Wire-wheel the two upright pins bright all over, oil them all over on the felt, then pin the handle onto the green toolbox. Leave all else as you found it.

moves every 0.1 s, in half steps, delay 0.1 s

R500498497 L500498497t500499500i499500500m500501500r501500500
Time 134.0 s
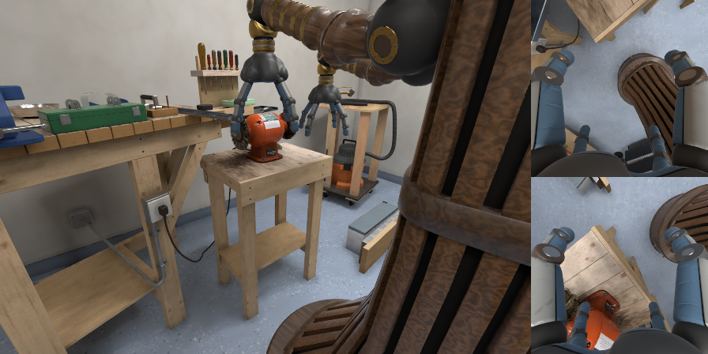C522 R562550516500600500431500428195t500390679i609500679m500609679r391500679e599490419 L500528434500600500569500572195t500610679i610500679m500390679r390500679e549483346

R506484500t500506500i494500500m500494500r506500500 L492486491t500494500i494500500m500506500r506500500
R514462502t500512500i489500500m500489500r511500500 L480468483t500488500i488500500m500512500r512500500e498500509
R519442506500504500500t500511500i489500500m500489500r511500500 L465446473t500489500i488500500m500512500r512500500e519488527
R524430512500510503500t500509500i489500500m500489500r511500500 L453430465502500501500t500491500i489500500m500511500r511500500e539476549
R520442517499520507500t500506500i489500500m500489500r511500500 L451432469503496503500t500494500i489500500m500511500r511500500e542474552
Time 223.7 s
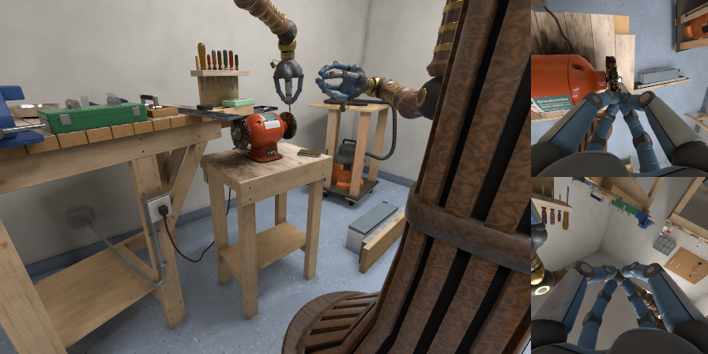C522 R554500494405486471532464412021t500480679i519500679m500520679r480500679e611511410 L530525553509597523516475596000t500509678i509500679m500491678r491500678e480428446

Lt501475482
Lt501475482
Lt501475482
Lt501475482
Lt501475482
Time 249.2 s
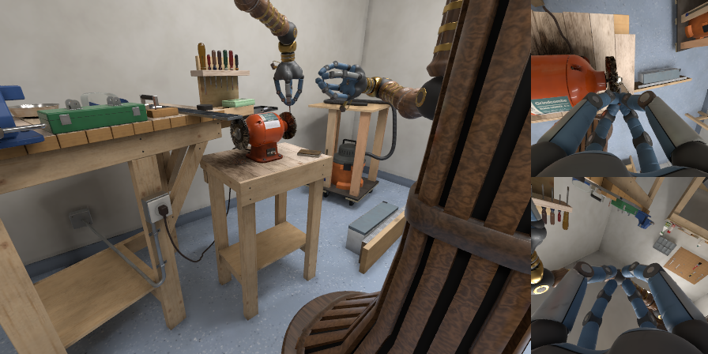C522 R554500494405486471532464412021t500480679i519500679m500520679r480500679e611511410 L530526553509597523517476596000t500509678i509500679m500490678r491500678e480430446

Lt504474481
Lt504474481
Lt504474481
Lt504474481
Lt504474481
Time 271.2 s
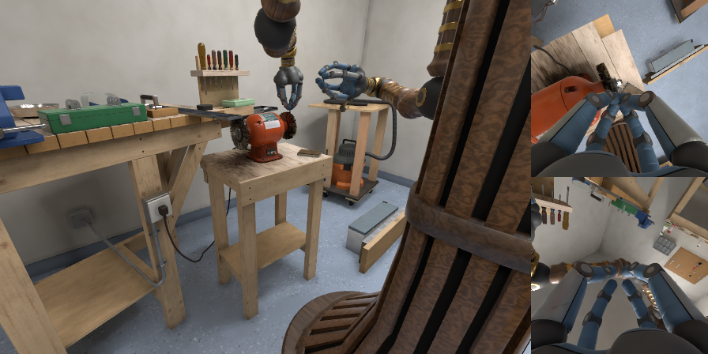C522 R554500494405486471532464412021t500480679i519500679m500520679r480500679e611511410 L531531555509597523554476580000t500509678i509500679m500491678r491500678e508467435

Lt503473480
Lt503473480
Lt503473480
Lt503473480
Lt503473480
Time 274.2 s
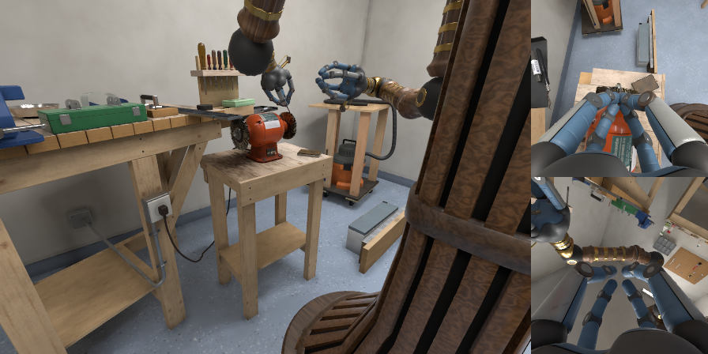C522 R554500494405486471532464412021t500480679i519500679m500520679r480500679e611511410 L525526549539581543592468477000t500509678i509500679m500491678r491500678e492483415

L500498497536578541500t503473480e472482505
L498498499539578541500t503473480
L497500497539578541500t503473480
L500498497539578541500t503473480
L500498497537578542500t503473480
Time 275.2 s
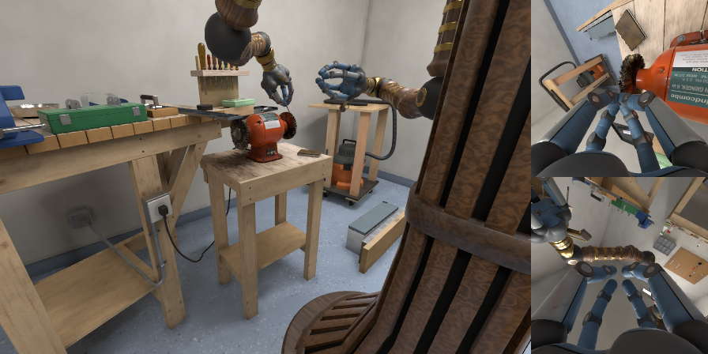C522 R554500494405486471532464412021t500480679i519500679m500520679r480500679e611511410 L525526549539581543468556423000t500509678i509500678m500490678r491500678e479475416

L500500497539578541500t503473480
L500498497537578542500t503473480
L500498497537578542500t503473480m500540466e475474511
L498498499537578542500t503473480
L497498497537578542500t503473480
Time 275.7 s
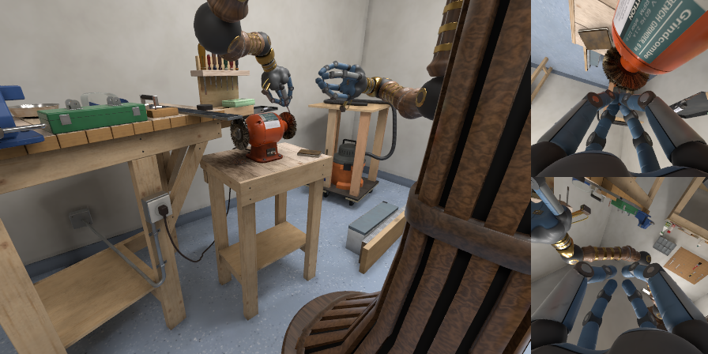C522 R554500494405486471532464412021t500480679i519500679m500520679r480500679e611511410 L525526549539581543412546493000t500509678i509500678m500491678r491500678e473471417

L501498496537578542500t503473480
L500498497539578541500t503473480
L498496496536572538500t503473480
L494484492522544524500t503473480
L491472482t503473480
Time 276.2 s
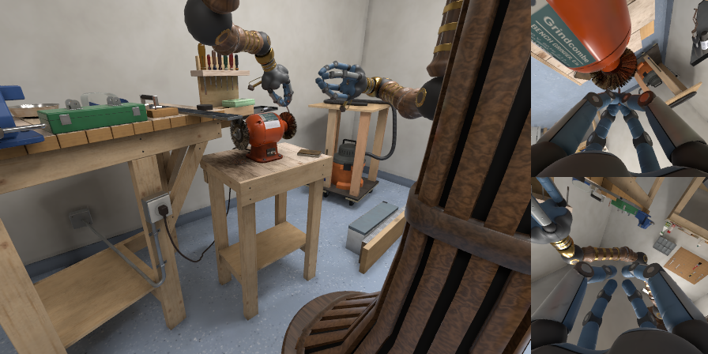C522 R554500494405486471532464412021t500480679i519500679m500520679r480500679e611511410 L524526549539581543423503564000t500509678i509500679m500491678r491500678e468466418

L483458464501500493500t503473480e468500473
L476448445497498482500t503473480
L468452420496496468500t503473480
R498498496 L466458401494494455500t503473480
R490496494 L467460393490494450500t503473480
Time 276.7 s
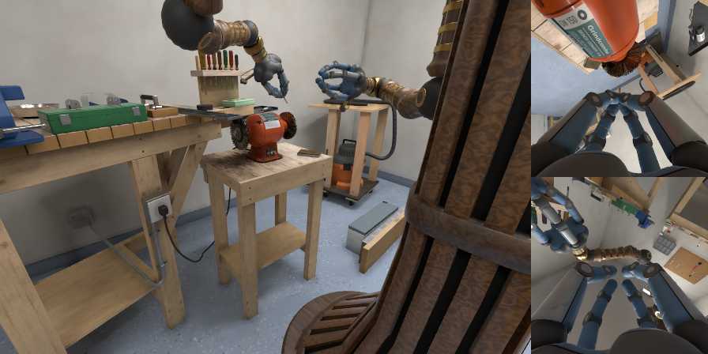C522 R554500494405486471532464412021t500480679i519500679m500520679r480500679e611511410 L518514535551574543424515563000t500509678i509500679m500491678r491500678e459469406

R479494490 L467462393489496448500t503473480e497556398
R465494486 L467464393489498448500t503473480e507552406
R453492484 L467462393486500449500t503473480e516548414
R447490482 L469464392483502449500t503473480e521542426
R447492482 L469464392482504450500t503473480e523536433
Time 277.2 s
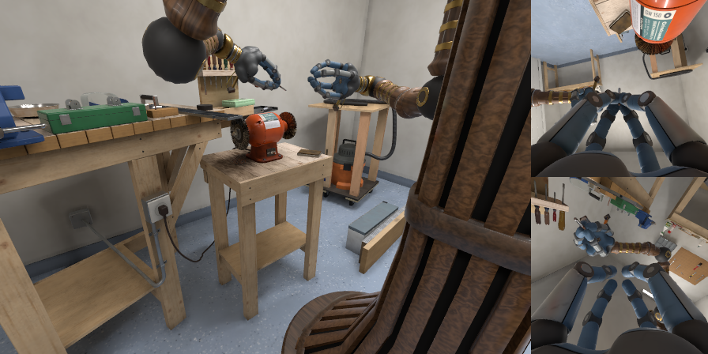C522 R545499491405486471532464412021t500480679i519500679m500520679r480500679e610510407 L510503505579547540438555557000t500509678i509500678m500491678r491500678e460486377

R447492482 L470464393482508450500t503473480e525532443
R452490483 L471464399481510452500t503473480e526526451
R462494486 L475472418484508460500t503473480e519518466
R477496491 L484480442489508472500t503473480
R490498494 L495490469493506486500t503473480i456499459
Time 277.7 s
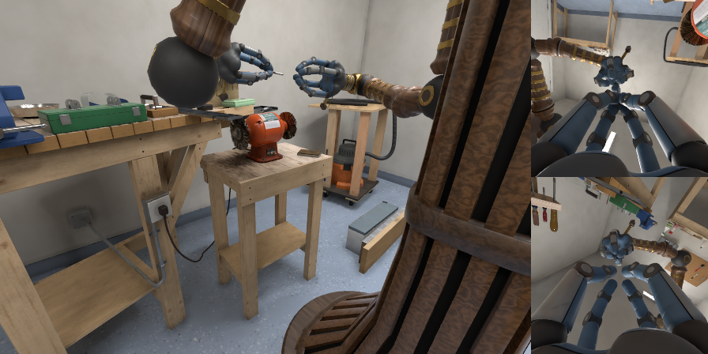C522 R532497486405486471533464412021t500480679i519500679m500520679r480500679e609510404 L502493479593517532468582548000t500509678i509500678m500491678r491500678e468495359

L501496490497504495500t503473480
Lt503473480
R504498501 Lt503473480
Lt503473480
Lt503473480
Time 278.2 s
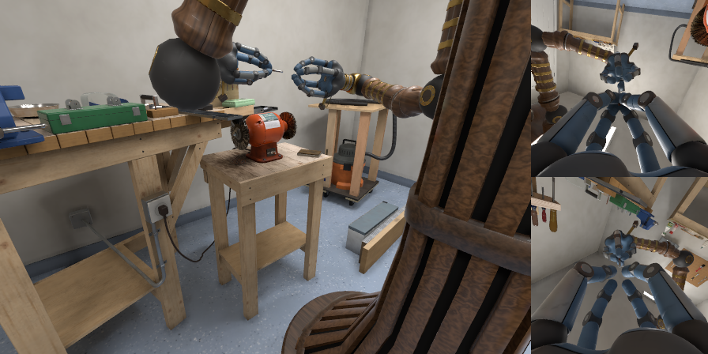C522 R531497486405486471532464412021t500480679i519500679m500520679r480500679e609510403 L502492477595514529473584547000t500509678i509500678m500491678r491500678e469496358

L503500500t503473480
Lt503473480
Lt503473480
Lt503473480
Lt503473480
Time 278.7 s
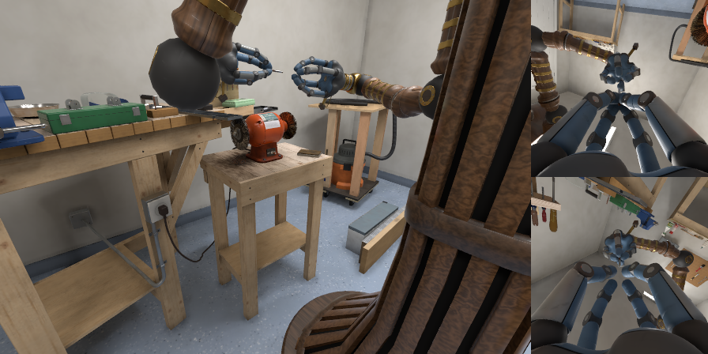C522 R531497486405486471532464412021t500480679i519500679m500520679r480500679e609510403 L502492477595514529473584547000t500509678i509500678m500491678r491500678e468496358

Lt503473480
Lt503473480
Lt503473480
Lt503473480
Lt503473480
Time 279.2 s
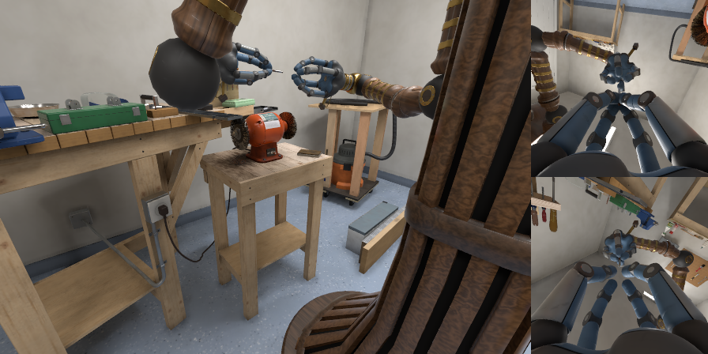C522 R531497486405486471532464412021t500480679i519500679m500520679r480500679e609510403 L502492477595514529473584547000t500509678i509500678m500491678r491500678e468496358

Lt503473480
Lt503473480
Lt503473480
Lt503473480
Lt503473480
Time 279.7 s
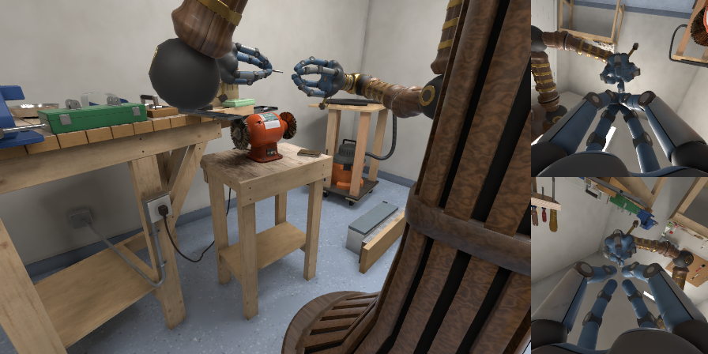C522 R531497486405486471532464412021t500480679i519500679m500520679r480500679e609510403 L502492477595514529473584547000t500509678i509500678m500491678r491500678e468496358

Lt503473480
Lt503473480
Lt503473480r545501458
Lt503473480
Lt503473480
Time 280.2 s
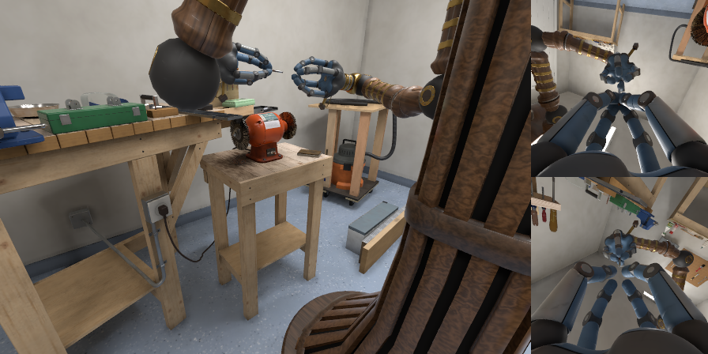C522 R531497486405486471532464412021t500480679i519500679m500520679r480500679e609510403 L502492477595514529473584547000t500509678i509500679m500491678r491500678e468496358

Lt503473480
Lt503473480
Lt503473480
Lt503473480
Lt503473480
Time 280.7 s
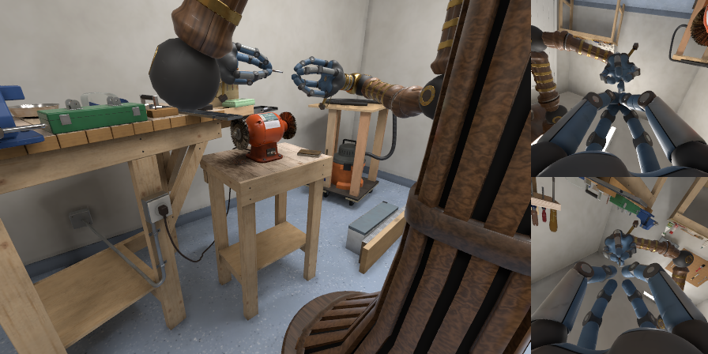C522 R531497486405486471532464412021t500480679i519500679m500520679r480500679e609510403 L502492477595514529473584547000t500509678i509500679m500491678r491500678e468496358

Lt503473480
Lt503473480
Lt503473480
Lt503473480
Lt503473480
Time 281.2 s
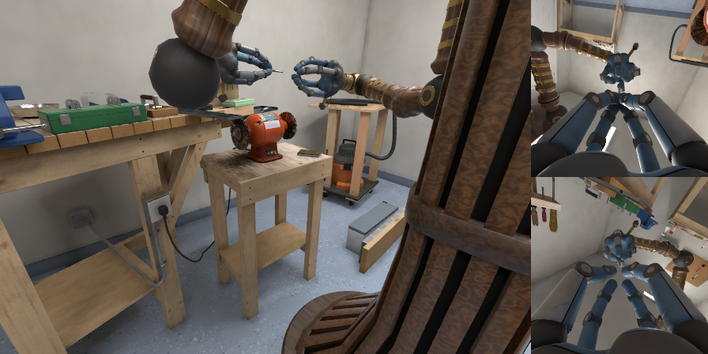C522 R531497486405486471532464412021t500480679i519500679m500520679r480500679e609510403 L502492477595514529473584547000t500509678i509500679m500491678r491500678e468496358

Lt503473480
Lt503473480
Lt503473480
Lt503473480
Lt503473480
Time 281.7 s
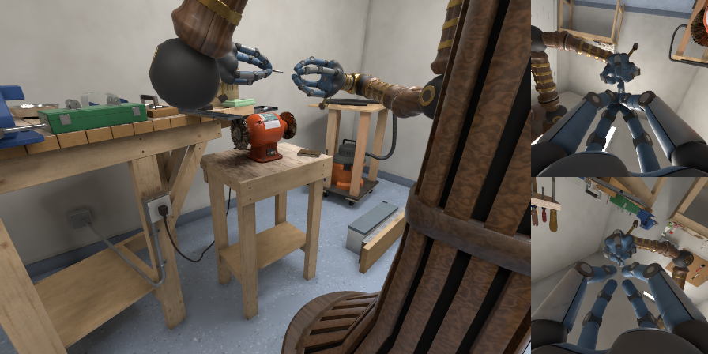C522 R531497486405486471532464412021t500480679i519500679m500520679r480500679e609510403 L502492477595514529473584547000t500509678i509500679m500491678r491500678e468496358

Lt503473480
R501498498 Lt503473480
R494498495 Lt503473480m499539467
R484496491 Lt503473480
R472494489 Lt503473480r545500458
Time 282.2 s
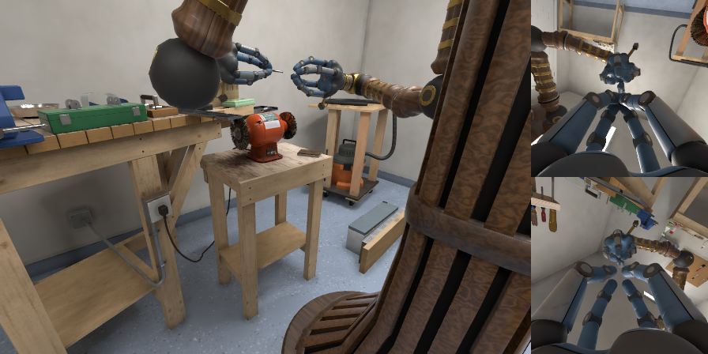C522 R529497485405486471532464412021t500480679i519500679m500520679r480500679e608510403 L502492477595514529473584547000t500509678i509500678m500491678r491500678e468496358

R462492486 Lt503473480i456499460
R460492485 Lt503473480
R465492486 Lt503473480
R472492487 Lt503473480
R479494490 Lt503473480
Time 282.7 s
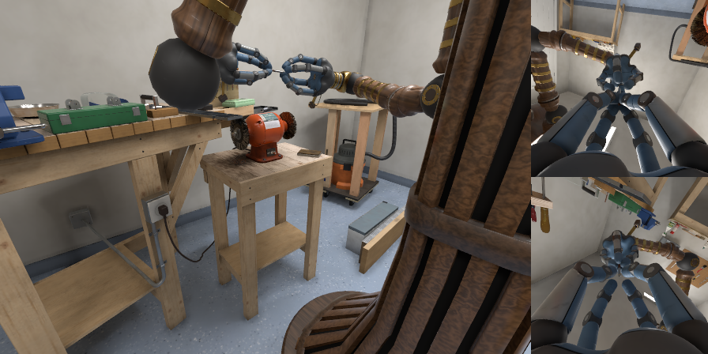C522 R518495482405486471532464412021t500480679i519500679m500520679r480500679e608509401 L502492477595514529473584547000t500509678i509500679m500491678r491500678e468496358

R488496495 Lt503473480
R497498497 Lt503473480
R501500498 Lt503473480
R501500498 Lt503473480
Rt500504500i495500500m500496500r505500500 Lt503473480
